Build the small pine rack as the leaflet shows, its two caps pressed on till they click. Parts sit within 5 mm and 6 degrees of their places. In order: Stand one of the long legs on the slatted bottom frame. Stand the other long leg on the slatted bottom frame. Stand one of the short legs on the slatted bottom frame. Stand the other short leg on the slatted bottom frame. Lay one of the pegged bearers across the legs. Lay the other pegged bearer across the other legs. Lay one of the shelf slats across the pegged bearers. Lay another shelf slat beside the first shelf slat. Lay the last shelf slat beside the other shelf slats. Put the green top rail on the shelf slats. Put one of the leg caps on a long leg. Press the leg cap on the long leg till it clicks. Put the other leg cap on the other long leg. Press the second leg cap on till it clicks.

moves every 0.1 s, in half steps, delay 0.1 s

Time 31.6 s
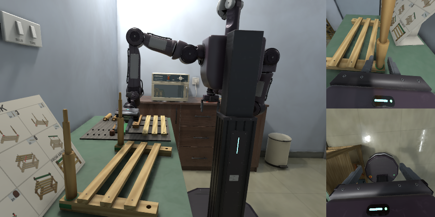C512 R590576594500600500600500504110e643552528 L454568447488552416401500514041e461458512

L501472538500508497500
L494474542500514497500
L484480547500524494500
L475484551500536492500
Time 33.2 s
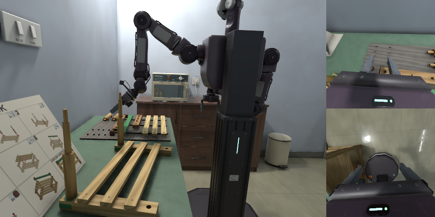C512 R590576594500600500600500504110e643552528 L427560504429567478491522597041e471436517

L463502579500556486500
L465504581500558486500
L467504578501558484500
L469504576501558484500
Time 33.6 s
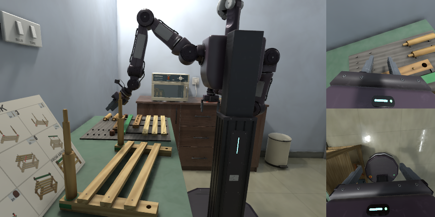C512 R590576594500600500600500504110e643552528 L418561522433574508534521592041e474432523

L470506575500558486500
L473508572500558486500
L475506574500558486500
L475506571500558486500
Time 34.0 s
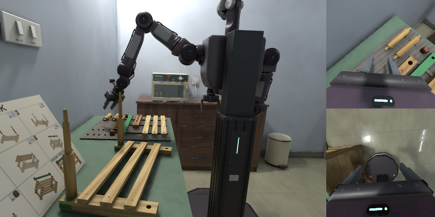C512 R590576594500600500600500504110e643552528 L412562537448580530567517572041e472435525

L476506569500556486500
L477506568500556486500
L479506561501554487500
L482506552500548489500
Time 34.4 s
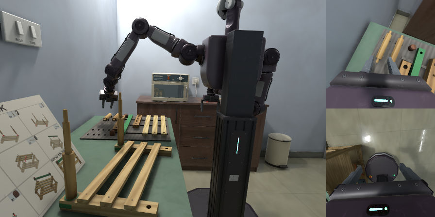C512 R590576594500600500600500504110e643552528 L406564555478584549595507531041e467443525

L486506542499540490500
L490502533500530492500
L494500520501520496500
L499498507
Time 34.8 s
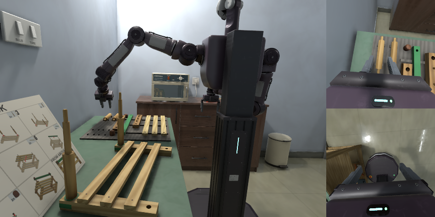C512 R590576594500600500600500504110e643552528 L402566564498585552600500504041e462454522

hold
hold
hold
L501506501
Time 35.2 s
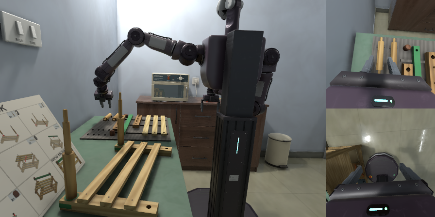C512 R590576594500600500600500504110e643552528 L402566564499585552600500502041e462456522

L503518506
L503534511
L501546518500498500500
L501554521
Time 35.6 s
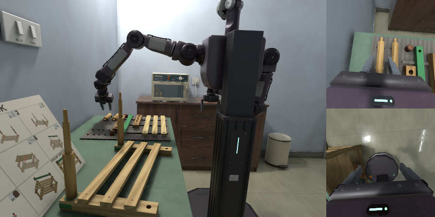C512 R590576594500600500600500504110e643552528 L402570566499585552600500502041e461459521

L501554521
L503548517
L503536514
L501524510
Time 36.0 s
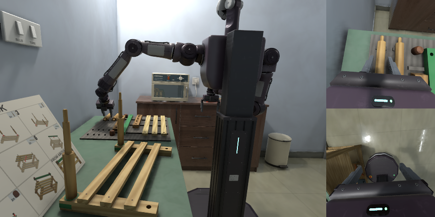C512 R590576594500600500600500504110e643552528 L402584571499585552600500503041e459469519

L501514507
hold
L503498497
hold
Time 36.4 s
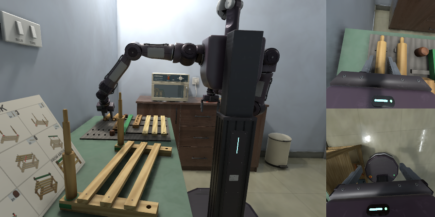C512 R590576594500600500600500504110e643552528 L402587573499585552600500503041e458474518

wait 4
L503496500
hold
hold
hold
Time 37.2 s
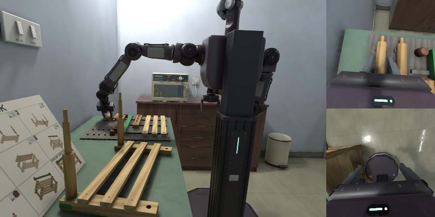C512 R590576594500600500600500504110e643552528 L402587573499585552600500503041e458474518

L503496497500500500460
hold
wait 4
L503494497
L503488497
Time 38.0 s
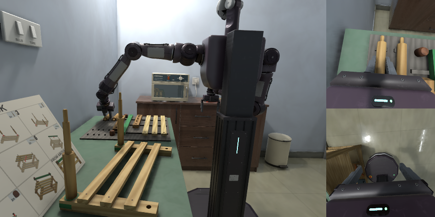C512 R590576594500600500600500504110e643552528 L402587573499585552600500503027e458474518

L503478497
L504468499
L508458494
L516450487497502500500
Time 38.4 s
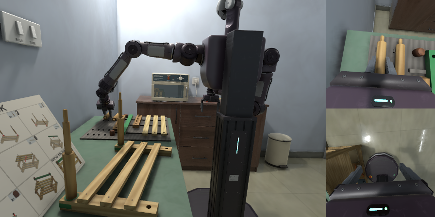C512 R590576594500600500600500504110e643552528 L402583573498585552600500503027e459470519

L528448475493502501500
L542448460490504501500
L558452445487504504500
L572456431483506506500
